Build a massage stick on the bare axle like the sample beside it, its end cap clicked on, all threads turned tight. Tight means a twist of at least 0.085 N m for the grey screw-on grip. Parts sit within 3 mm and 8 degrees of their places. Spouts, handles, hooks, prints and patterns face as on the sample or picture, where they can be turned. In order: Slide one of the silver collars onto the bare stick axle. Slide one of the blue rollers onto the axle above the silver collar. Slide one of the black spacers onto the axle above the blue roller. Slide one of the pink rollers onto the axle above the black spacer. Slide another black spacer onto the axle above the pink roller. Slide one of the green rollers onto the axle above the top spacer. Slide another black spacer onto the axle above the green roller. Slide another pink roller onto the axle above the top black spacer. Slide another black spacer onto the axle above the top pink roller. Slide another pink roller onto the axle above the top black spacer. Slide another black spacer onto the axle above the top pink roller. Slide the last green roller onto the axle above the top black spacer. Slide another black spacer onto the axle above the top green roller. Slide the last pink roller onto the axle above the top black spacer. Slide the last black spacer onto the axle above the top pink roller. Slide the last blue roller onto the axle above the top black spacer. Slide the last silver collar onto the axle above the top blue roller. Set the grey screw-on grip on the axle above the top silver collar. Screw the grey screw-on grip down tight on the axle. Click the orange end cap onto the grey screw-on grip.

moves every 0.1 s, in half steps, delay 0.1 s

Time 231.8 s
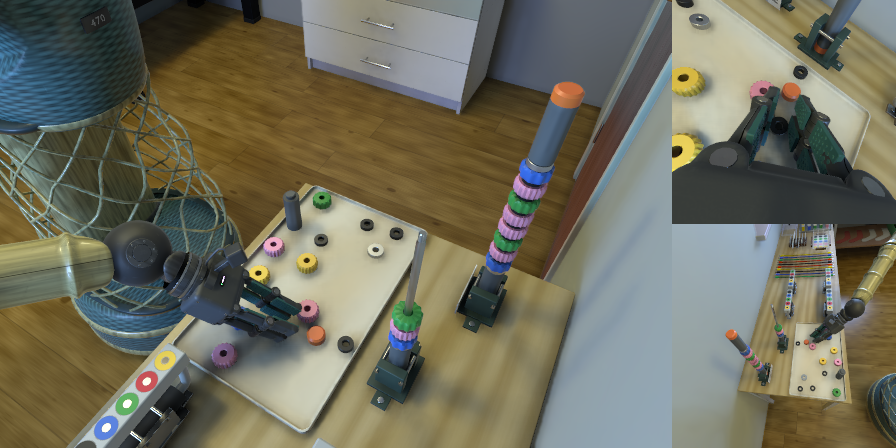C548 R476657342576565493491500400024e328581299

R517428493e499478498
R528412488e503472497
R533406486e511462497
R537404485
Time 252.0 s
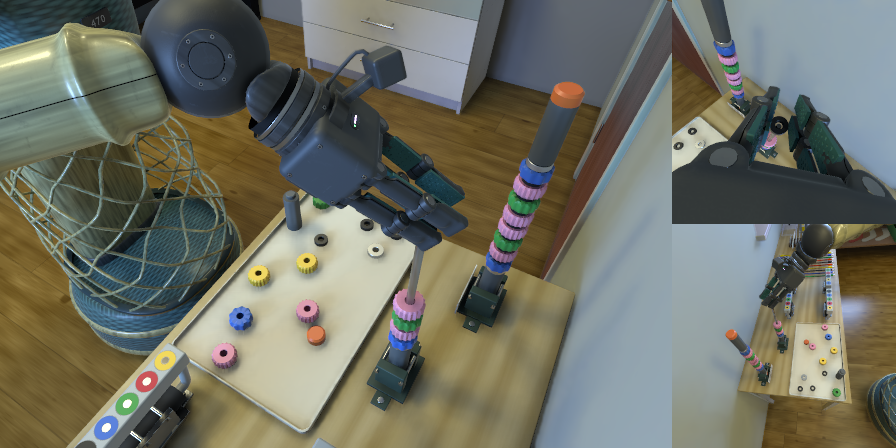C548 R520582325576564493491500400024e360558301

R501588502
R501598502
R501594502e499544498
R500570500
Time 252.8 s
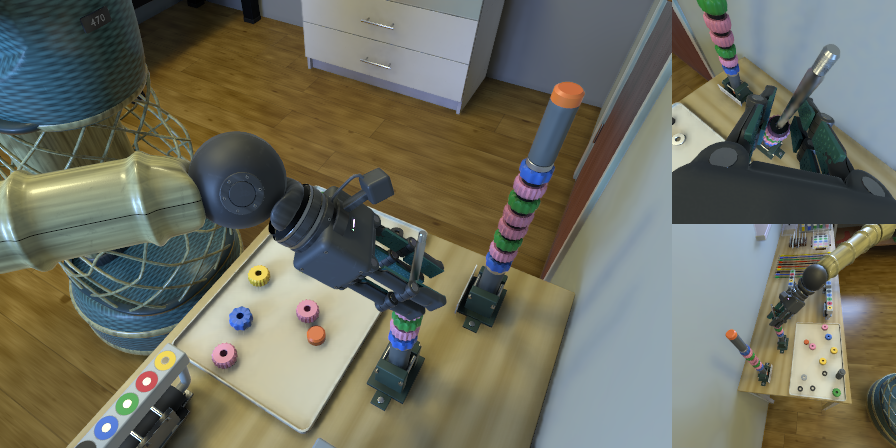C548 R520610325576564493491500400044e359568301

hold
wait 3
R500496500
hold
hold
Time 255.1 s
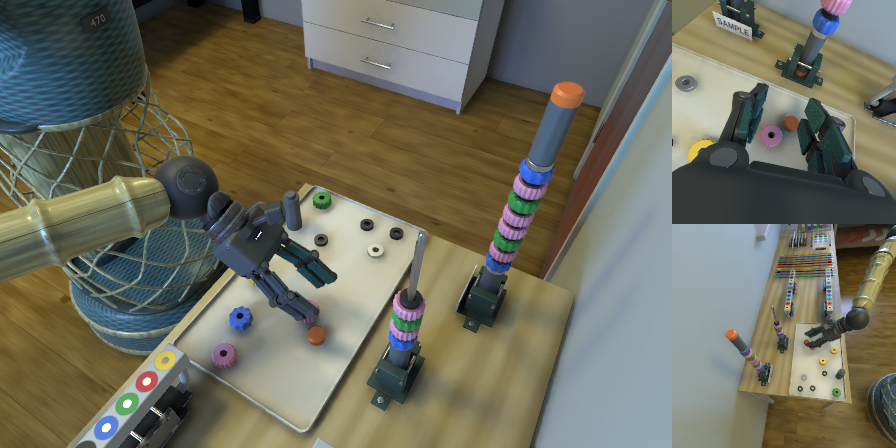C548 R486648348570564468458500409051e348590301

hold
hold
hold
R504518499
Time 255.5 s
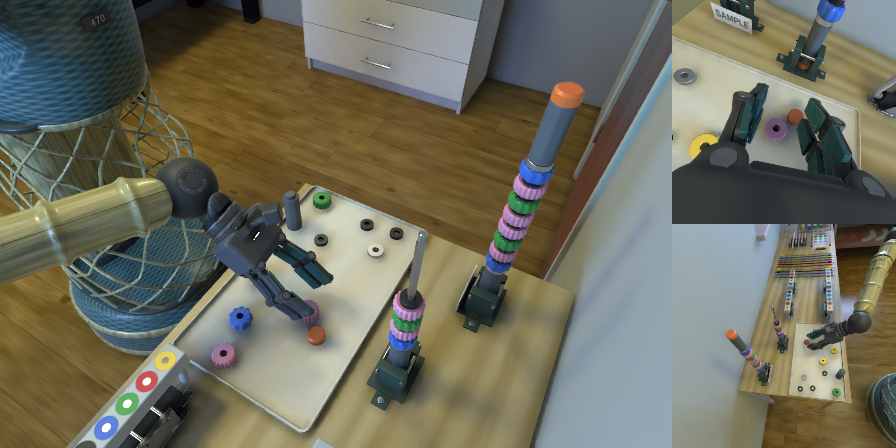C548 R486649349570564467457500410051e348590301

R504536501
R502538501
R500530500
R500516500
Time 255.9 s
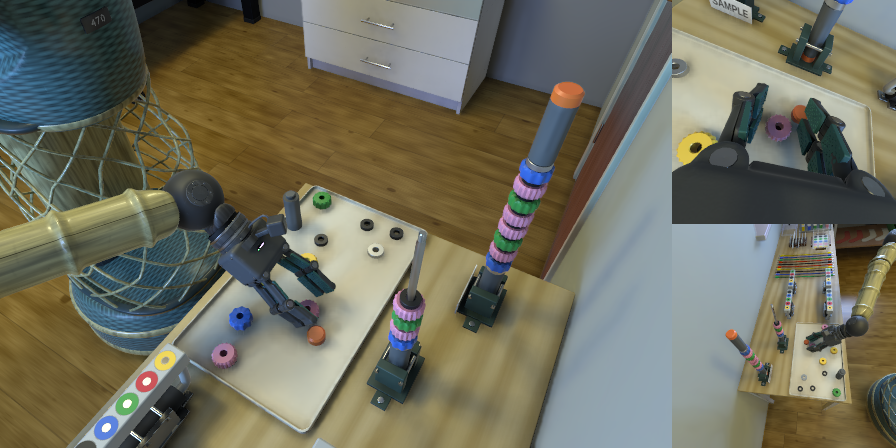C548 R486657349570564467457500409051e349593302

hold
hold
R501498502500500500478
hold
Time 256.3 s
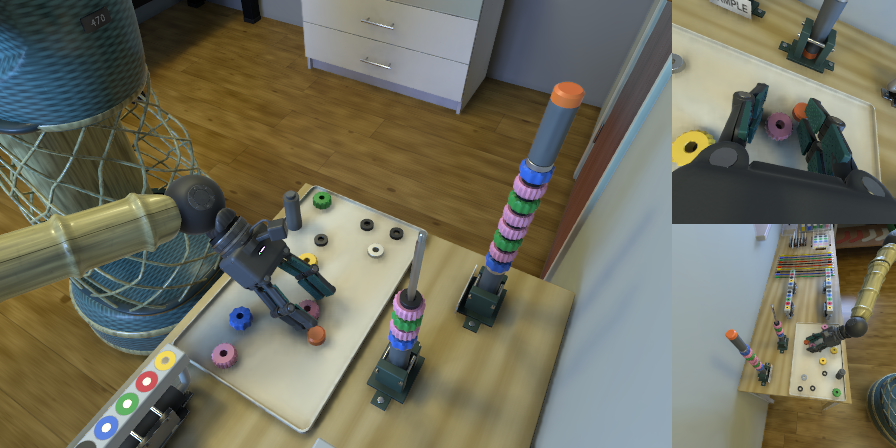C548 R486657349570564467457500409049e349593302

R500500500
hold
R500496500
R502472499501500502492
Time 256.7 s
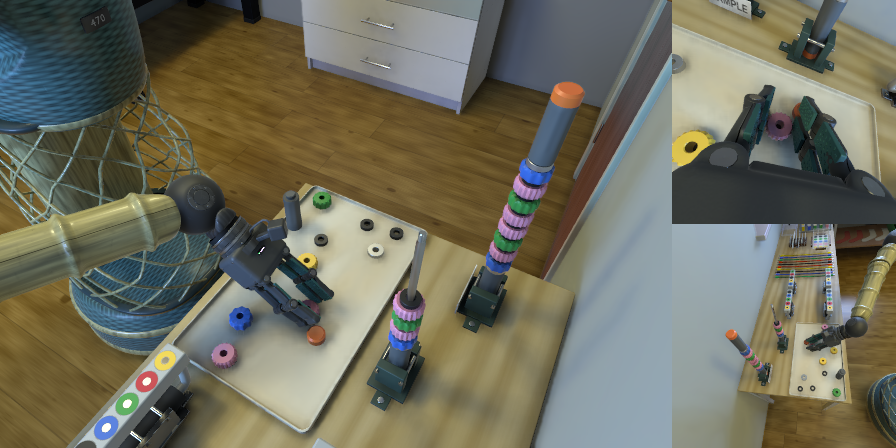C548 R486657348570564467457500409035e349593302

R505444496500498500500e494480495
R513418488500494500500e489466493
R521400479500490500500e489450491
R525392474500488500500e489442491
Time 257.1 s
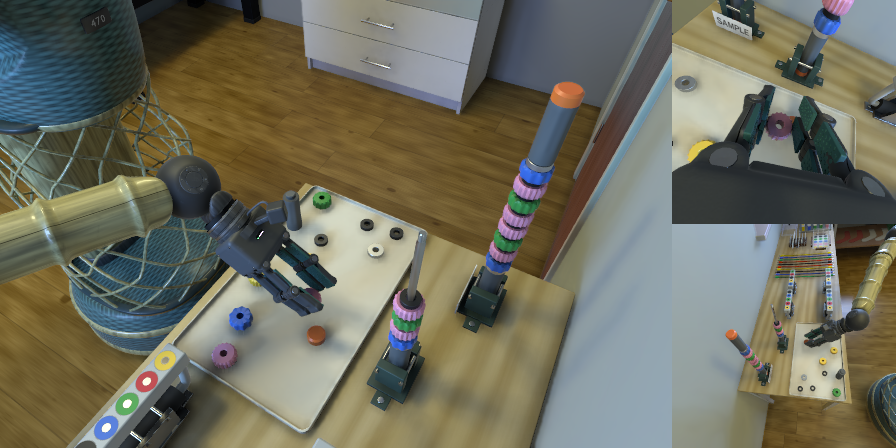C548 R489640346571564470461500408035e347586300

R527394473500488500500e489450493
R529394470500488500500
R531394470500486500500
R531396470500486500500
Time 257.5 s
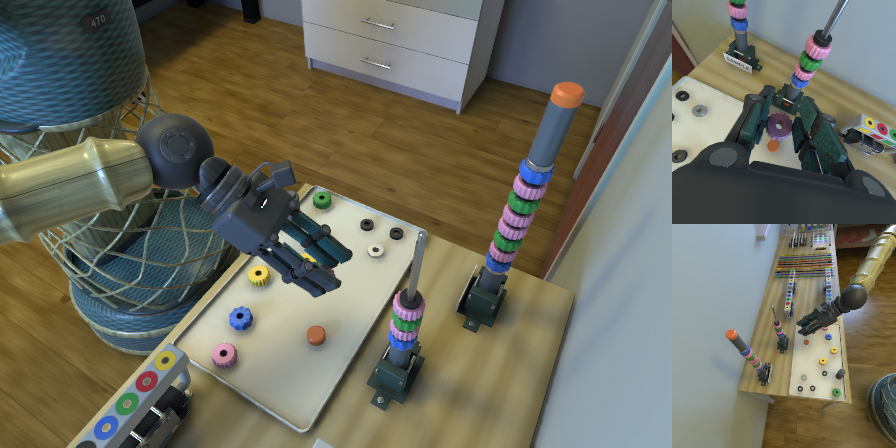C548 R495617339573564477471500404035e346574299

R531396472500486500500e499458498
R531394470500486500500
R531394470500486500500
R533396471499486498500
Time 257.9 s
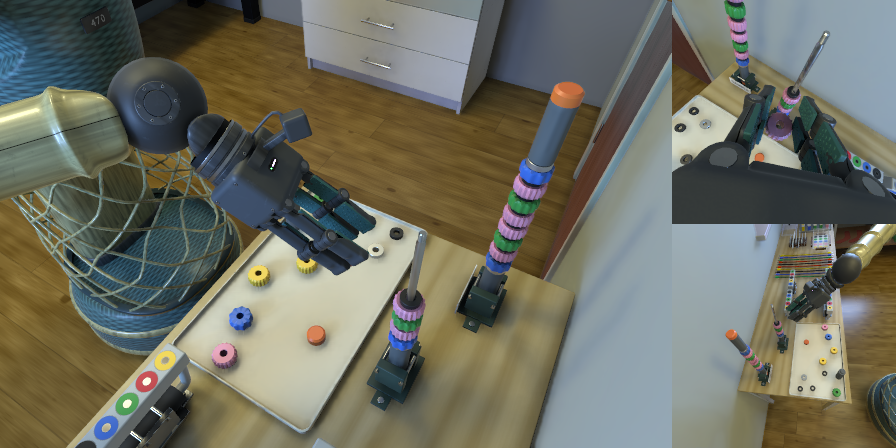C548 R502594332575565486481500402035e347564299

R541402471499488498500e522468504
R556418471500490500500e544474508
R568440475500490500500e557482510
R562470485
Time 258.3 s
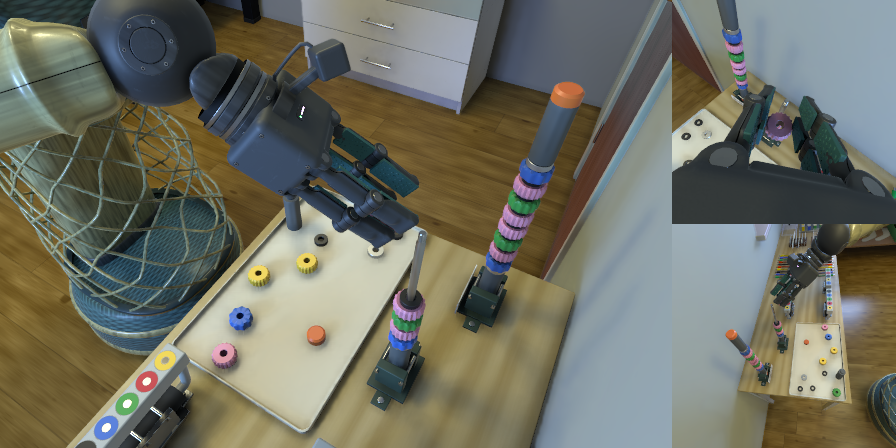C548 R514577326576565493490500400035e355558300

R548492494
R525502499
R506502500
hold
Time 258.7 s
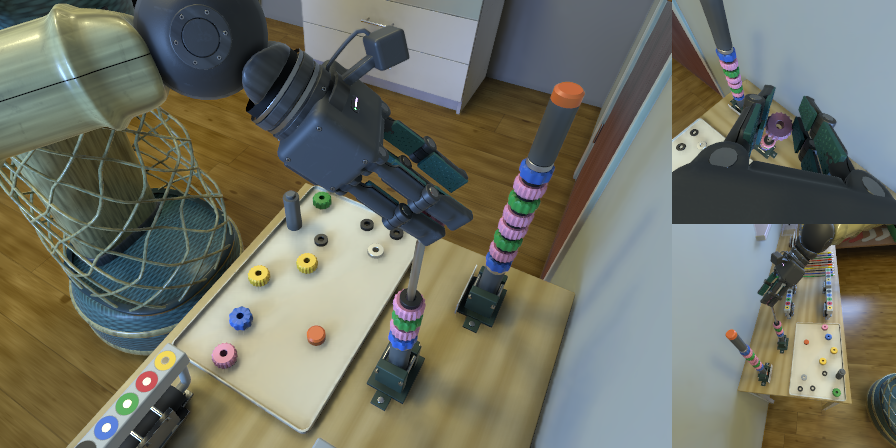C548 R520576325576564493490500400035e361557301

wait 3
R501500502
hold
hold
R501510502
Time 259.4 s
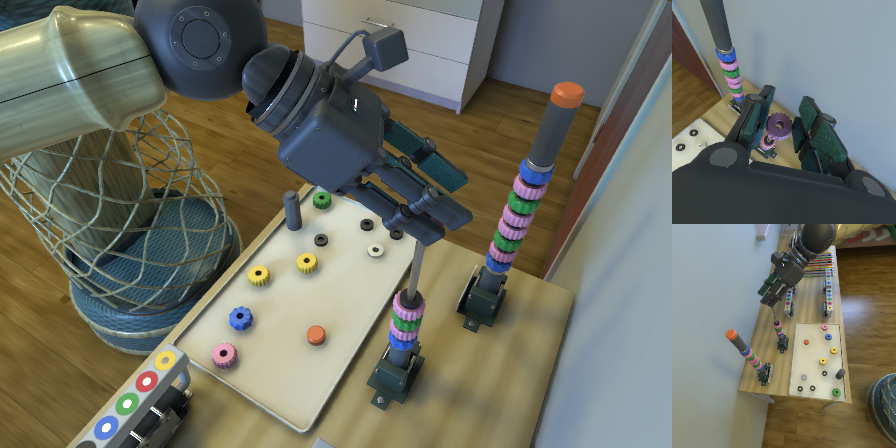C548 R520576325576564493490500400035e361557301

R501520502
R500530500
R500540500500502500500
R500562500500508500500
